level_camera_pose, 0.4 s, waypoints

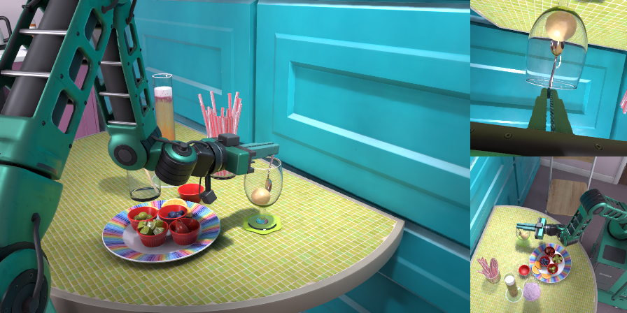R 84 352 931, 73 14 67, -67 0 74, 7. Camera 549, 0 37 93, 100 0 0
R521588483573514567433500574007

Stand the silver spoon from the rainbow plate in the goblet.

R521590483573514566433500574005
